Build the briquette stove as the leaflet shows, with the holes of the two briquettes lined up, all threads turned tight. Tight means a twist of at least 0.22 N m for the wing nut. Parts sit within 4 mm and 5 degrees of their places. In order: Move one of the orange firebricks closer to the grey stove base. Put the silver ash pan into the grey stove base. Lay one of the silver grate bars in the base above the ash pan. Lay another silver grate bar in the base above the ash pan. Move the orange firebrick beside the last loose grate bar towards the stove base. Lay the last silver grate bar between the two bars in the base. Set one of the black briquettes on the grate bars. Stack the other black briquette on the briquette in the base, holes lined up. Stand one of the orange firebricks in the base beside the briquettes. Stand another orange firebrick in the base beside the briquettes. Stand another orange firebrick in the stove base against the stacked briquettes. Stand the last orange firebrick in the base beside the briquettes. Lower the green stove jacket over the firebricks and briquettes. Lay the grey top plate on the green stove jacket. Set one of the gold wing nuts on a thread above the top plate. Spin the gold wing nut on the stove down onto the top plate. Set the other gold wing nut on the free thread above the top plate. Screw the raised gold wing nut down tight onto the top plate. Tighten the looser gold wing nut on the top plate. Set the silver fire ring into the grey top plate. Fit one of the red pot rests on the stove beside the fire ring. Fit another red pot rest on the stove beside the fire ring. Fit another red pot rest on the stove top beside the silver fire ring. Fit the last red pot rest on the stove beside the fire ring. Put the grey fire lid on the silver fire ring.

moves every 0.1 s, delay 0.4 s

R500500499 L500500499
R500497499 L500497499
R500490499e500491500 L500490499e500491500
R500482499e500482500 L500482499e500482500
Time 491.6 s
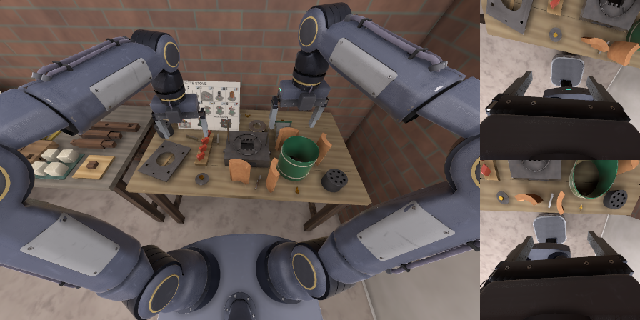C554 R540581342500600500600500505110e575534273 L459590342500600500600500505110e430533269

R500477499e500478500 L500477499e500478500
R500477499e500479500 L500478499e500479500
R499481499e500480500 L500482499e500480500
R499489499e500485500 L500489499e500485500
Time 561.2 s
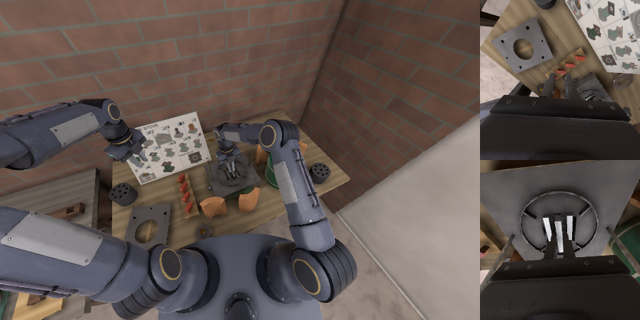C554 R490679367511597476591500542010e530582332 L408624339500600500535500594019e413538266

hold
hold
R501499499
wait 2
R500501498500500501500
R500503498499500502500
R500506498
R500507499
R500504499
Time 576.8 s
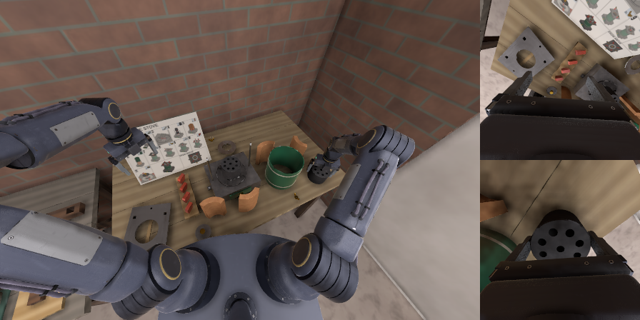C554 R613694370500600499595500469110e595580318 L408624340499600501558500581110e412539266

R500499499501500500460
hold
R500499499500500500460
R500499499500500500490
R500499499500500500490
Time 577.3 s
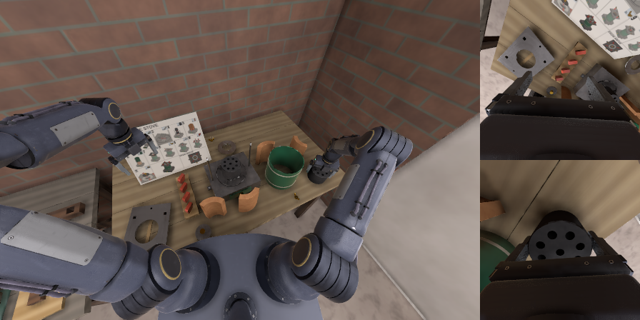C554 R613695370500600500595500469110e595580319 L408624340499600501558500581110e412539266

R500499499500500500490
hold
hold
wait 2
R499487498
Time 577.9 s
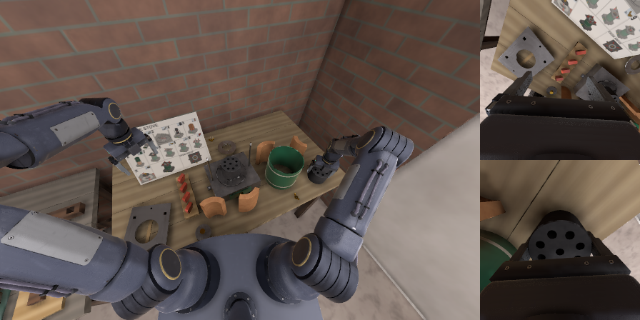C554 R613695370500600500595500469099e595580318 L408624340499600501558500581110e412539266

R498473496500501500500
R494459490500502499500
R490450481500502500500
R487445477500503500500
R486443474500503500500
R485444474500503500500
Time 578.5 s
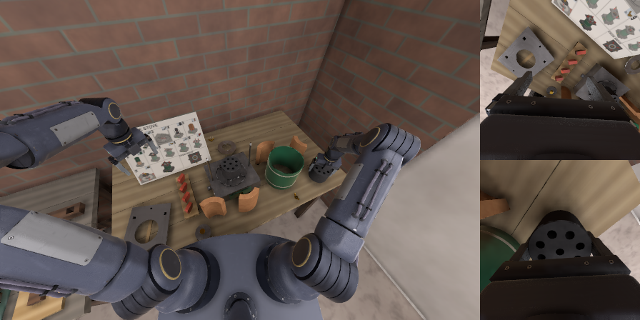C554 R612688368500600500595500468099e595576317 L408624340499600500558500581110e412539266

R484446476500503500500
R472454480499504500500
R459464485499504500500
R448479493500503500500
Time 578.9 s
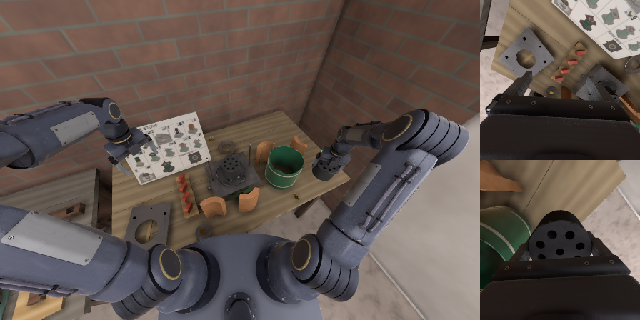C554 R606662357500600500593500463099e588552300 L408624340499600500558500581110e412539266

R442492500500503501500
R439498503500503501500
R440499503500503500500
R440499503500503500500
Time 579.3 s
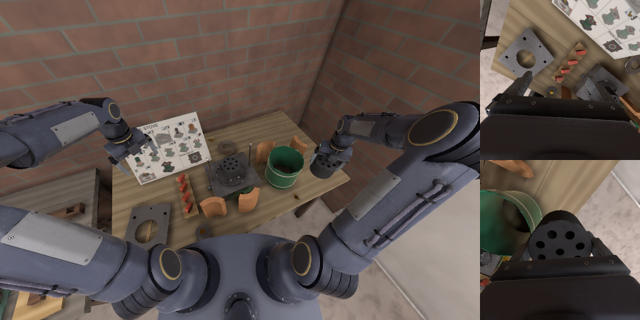C554 R590647351501600500591499458099e581542289 L408624340499600500558500581110e412539267

R439498503500503500500
R438498503500503500500
R439498503500503500500
R440499504501503501500
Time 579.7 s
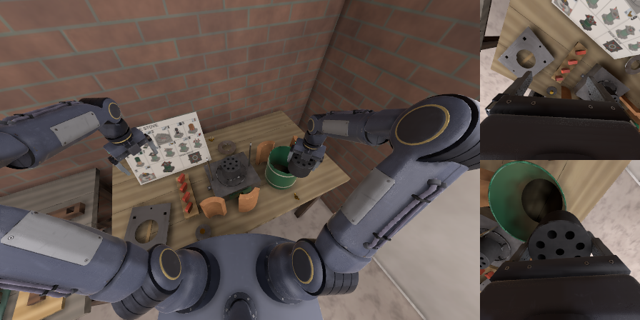C554 R563647353501600500589499454099e573541292 L408624340499600501558500581110e412539266

R441499505501503501500e475506517
R441498508500503501500
R442498512500503500500
R442497515500503500500
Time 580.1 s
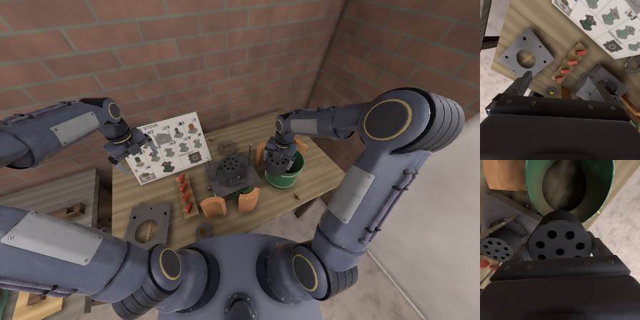C554 R536648355501600500586499450099e562541299 L408624340499600501558500581110e412539266

R444498515501503500500
R447499514501503501500
R452501513500503501500
R469509509
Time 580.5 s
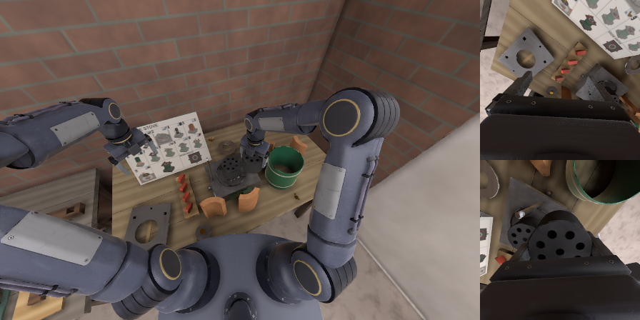C554 R510648361501600499584499445099e548546308 L408624340499600501558500581110e412539266

R488517503
R498512500
R501503499501500500500
hold
